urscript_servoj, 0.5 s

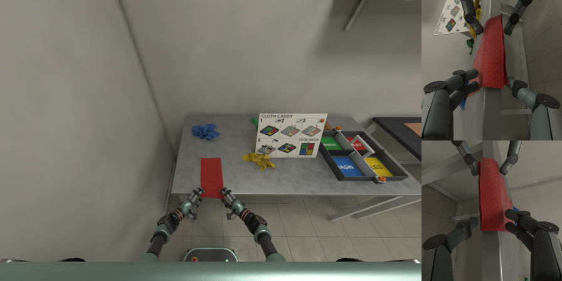R joints -8 -2 56 114 -46 -125, 434 -65 789, 71 67 -23, 31 0 95, 42, tips 0 -31 145, 12 29 147, -12 29 147. L joints -8 -3 56 113 -46 -125, 434 52 789, 71 -67 -23, -31 1 -95, 42, tips 0 30 146, 12 -29 146, -12 -29 147. Torso joints 851. Base. Head 0 49. Camera 132 0 1610, 66 0 -75, 0 -100 0
servoj([-0.1469, -0.0323, 0.9799, 1.9818, -0.8059, -2.1759]) # right
rq_move(170) # right
set_thumb([0.000, -0.031, 0.145]) # right
set_index([0.012, 0.029, 0.147]) # right
set_middle([-0.012, 0.029, 0.147]) # right
servoj([-0.1442, -0.0554, 0.9761, 1.9636, -0.7971, -2.1857]) # left
rq_move(170) # left
set_thumb([0.000, 0.030, 0.146]) # left
set_index([0.012, -0.029, 0.146]) # left
set_middle([-0.012, -0.029, 0.147]) # left
set_torso([0.851])
set_base([0.000, 0.000, 0.0000])
set_head([0.0002, 0.8487])

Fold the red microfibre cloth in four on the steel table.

servoj([-0.2366, -0.0369, 1.1650, 1.8873, -0.7725, -2.0486]) # right
servoj([-0.2347, -0.0622, 1.1624, 1.8620, -0.7659, -2.0556]) # left
rq_move(171) # left
